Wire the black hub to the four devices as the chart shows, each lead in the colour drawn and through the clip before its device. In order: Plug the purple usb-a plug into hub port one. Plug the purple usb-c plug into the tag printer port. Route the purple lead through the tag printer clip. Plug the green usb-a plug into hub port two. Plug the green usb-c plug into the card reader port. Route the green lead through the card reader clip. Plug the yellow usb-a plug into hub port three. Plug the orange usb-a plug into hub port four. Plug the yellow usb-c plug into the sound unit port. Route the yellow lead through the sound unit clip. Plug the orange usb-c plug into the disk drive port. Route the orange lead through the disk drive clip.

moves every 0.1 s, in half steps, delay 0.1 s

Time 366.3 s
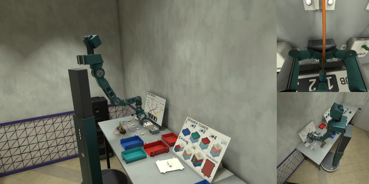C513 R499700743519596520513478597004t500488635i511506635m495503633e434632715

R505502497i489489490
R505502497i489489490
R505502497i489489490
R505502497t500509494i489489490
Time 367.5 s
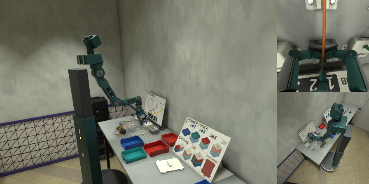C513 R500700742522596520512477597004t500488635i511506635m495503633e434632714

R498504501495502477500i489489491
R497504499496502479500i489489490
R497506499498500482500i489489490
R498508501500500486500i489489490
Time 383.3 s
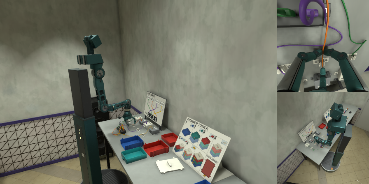C513 R462703727502597523515477596043t500490652i509505653m441534653e405641698

R516510506497498507500
R515510505499498506500
R511506502499500506500
R510504501496498505500t500499501
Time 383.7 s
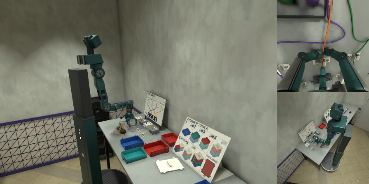C513 R465705728497598521515479597042t500491652i509505653m441534653e411640701

R512504497498492504500t500498502
R515502490499484503500t500496503
R517502482498478501500t500494503
R516504477497474499500t500492503
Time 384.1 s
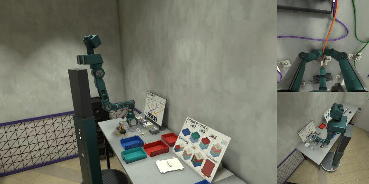C513 R467705727493598520509481598042t500492652i509505653m441534653e415639702

R515504479499474498500t500490503
R510504482499478498500t500489504
R507504486499480498500t500489504
R507504488500482500500
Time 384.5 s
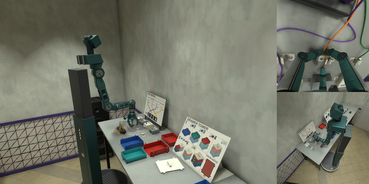C513 R470705723490598518490482598042t500490652i510506653m443533653e415639702

R505506490500490500500t500491503
R503506493t500493503
Rt500494503
Rt500495503
Rt500485502i510506499
Rt500485498
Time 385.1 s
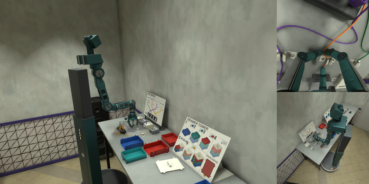C513 R471705722489598517483481597042t500490652i510506653m443533653e415640702

Rt500487497i510506499
Rt500487496i513507500
Rt500484497i513508501
Rt500478500
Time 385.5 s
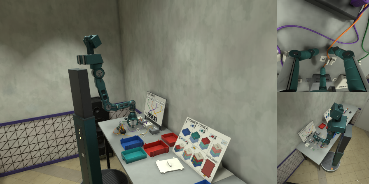C513 R471705722489598517484481597060t500477648i522512652m442533653e415640702

Rt500470503i506503500
Rt500473506
Rt500487507
hold
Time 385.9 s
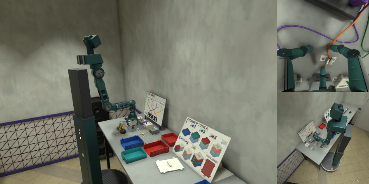C513 R471704722490598517484482597081t500457648i531518653m442534653e415639702

Rt500493504
hold
hold
R492504510502516506500
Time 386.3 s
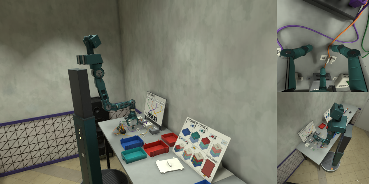C513 R471704722490598515484483597081t500459652i532518653m442534653e415639702

R485498521501532509500
R481500526503540505500
R481504526507538500500t500495502
R481506522509530496500t500494502
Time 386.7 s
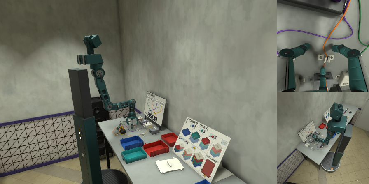C513 R470703725491598516502484599086t500450654i532518653m442534653e416639703

R485508517508520495500
R487506513508514495500
R489502512509508492500
R491488508510506486500
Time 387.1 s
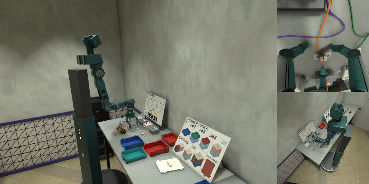C513 R468702729499598520517480596090t500445655i532518653m442534653e414640702

R497470507511504481500
R517448511513502472500t500499500
R533436517513500468500
R534448519512502471500
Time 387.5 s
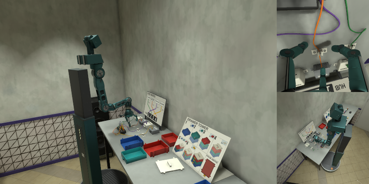C513 R468697730511596525517473595090t500444656i532518653m442534653e407641699

R526468519511504476500
R516486513507504486500
hold
hold
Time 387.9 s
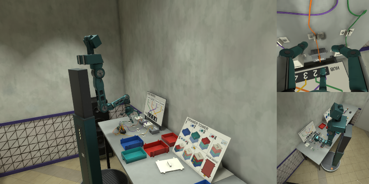C513 R475687735531589533513462592091t500443656i532518653m442534653e404641697

hold
hold
R506472501501498497500t500499497i508505500m502499500
R509440503501494490500t500505497m506496500
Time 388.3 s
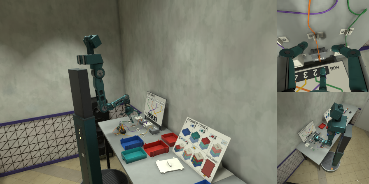C513 R475687735531589533512462592091t500443655i532518653m442534653e404641697

R511414502496486479500t500509498m510494500
R505404497489478469500t500510499m510494500
R476420475485478469500t500505500m510494500
R444446455480482477500t500503500m510494500
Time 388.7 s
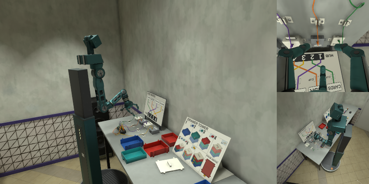C513 R477668734542584533495466594083t500452653i539523653m451528653e404641697

R429476446481488486500t500507499i491495498m508495499
R428496449483494492500t500501500i501500500m501500500
R439504454488496496500t500501500i499500500m502499500
R455506465492498498500t500497500i505503501
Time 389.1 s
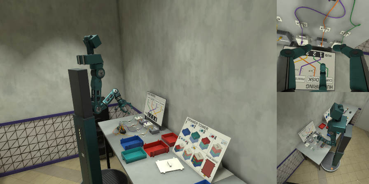C513 R462663723548584526485479597073t500456652i536521652m459524652e391639685

R478504481m501499500
hold
hold
hold
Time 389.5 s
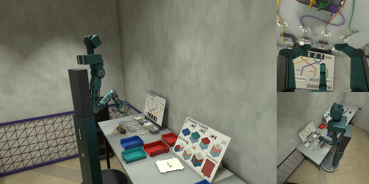C513 R458664719548584524484482597076t500454652i540523653m460523653e386637678

Rm489507500
Rm482510500
hold
hold
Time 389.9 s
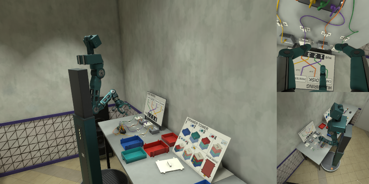C513 R458664719548584524484482597085t500454652i540523653m448530653e386637678

hold
hold
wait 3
R523506502498502504500
R549512502497504507500
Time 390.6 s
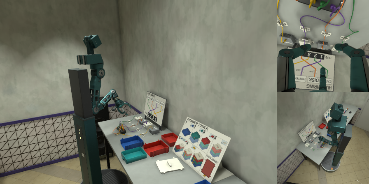C513 R458664719548584524484482597090t500454652i540523653m442533653e386637678

R558518486497508509500
R554522465496508512500
R547524443494508513500
R542524429494510513500
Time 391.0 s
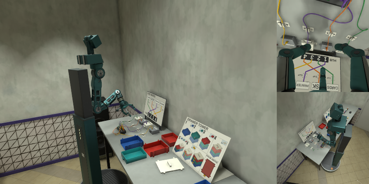C513 R469668716543588520490483598090t500454652i540523653m442533653e391640689

R547526422495510515500
R555528419494510516500
R559530411494512516500
R555532402494512516500
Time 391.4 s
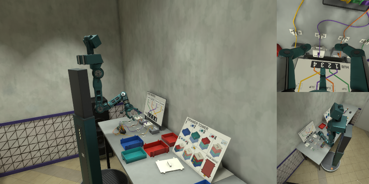C513 R477673702535593515497485599090t500454652i540523653m442533653e399641695

R545538397495510515500
R534548399495510515500
R520560413495510515500
R507570431496510512500
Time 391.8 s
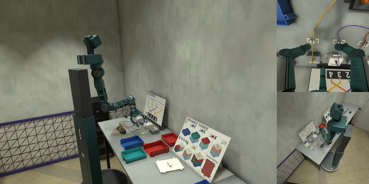C513 R488681681524597510506488599090t500454652i540523653m442533653e413640695

R499568462497506509500
R497560488496504505500
R497538499
R498520501
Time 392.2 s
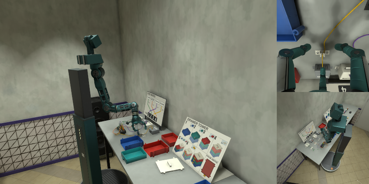C513 R489697668515599507513491599090t500454652i540523653m442533653e418639693

hold
R500502500500500500500
hold
hold
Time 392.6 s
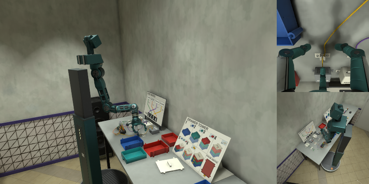C513 R489699668516599506513491599090t500454652i540523653m442533653e417639693

hold
R503502501496500512500
R504504499491500523500
R506506501489500524500
R503510501491500520500
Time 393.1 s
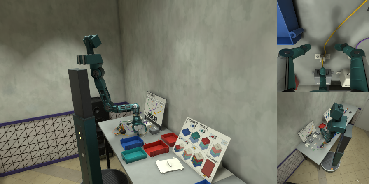C513 R489700668508600503514496599090t500454652i540523653m442533653e422638693

R503512501495500515500
R503512501497500509500
R504510502497500507500
R504508502498500504500
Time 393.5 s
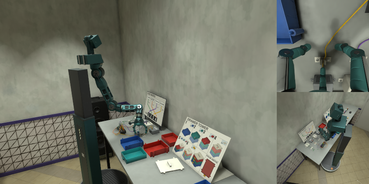C513 R490702668496600498514502599090t500454652i540523653m442534653e429636693

R506504498499500503500
R509504496
R510502493
R508502495
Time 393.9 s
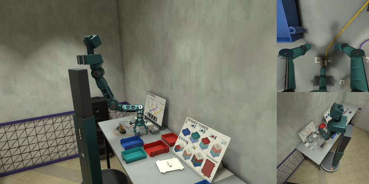C513 R491703668494600498514503599090t500454652i540523653m441534652e433635693

R508502495
R508502495
hold
hold
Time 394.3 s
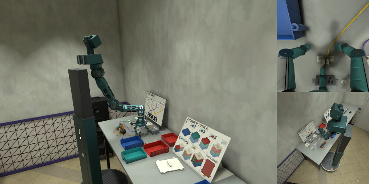C513 R493703667494600498514503599090t500454652i540523653m442533652e434634692

hold
R500498500
R497492499499500498500
R496484498501500497500
R493478497503500493500
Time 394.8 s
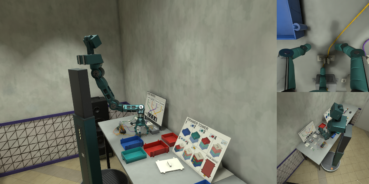C513 R493702666495600498514503599090t500454652i540523653m442533653e434635692

R491472497505500490500
R486466497506500487500
R490454499503500491500
R492446503
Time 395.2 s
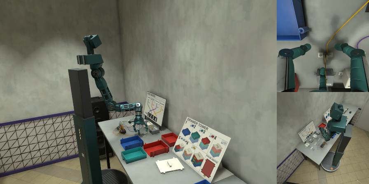C513 R491696666503600501514498599090t500454652i540523653m442533653e427637692

R487436506502500499500
R477430508501500497500
R462436511501500497500
R449450517502500499500
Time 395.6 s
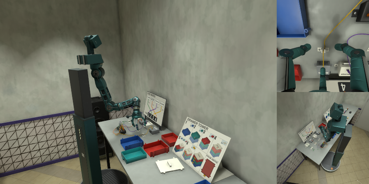C513 R487681667505600502514498599090t500454652i540523653m442533653e424638693

R449466517502500499500
R459478515
R473488510
R486494504500500500500
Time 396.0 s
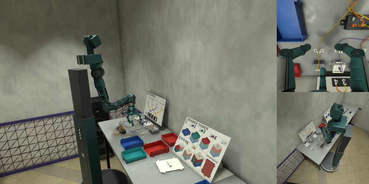C513 R477674670507600502514497599090t500454652i540523653m442533653e415640694

R496498501
hold
hold
hold
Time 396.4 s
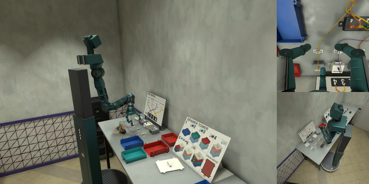C513 R476674671507600502514497599090t500454652i540523653m442533653e414640694

hold
hold
hold
hold
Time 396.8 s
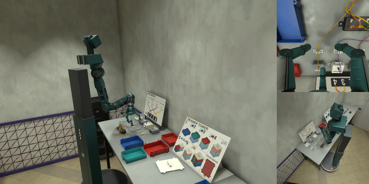C513 R476674671507600502514497599090t500454652i540523653m442533653e414640694

hold
hold
hold
hold
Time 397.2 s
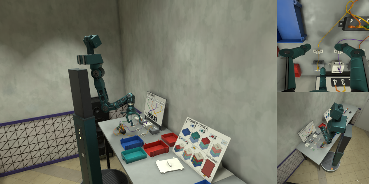C513 R476674671507600502514497599090t500454652i540523653m442533653e414640694

done
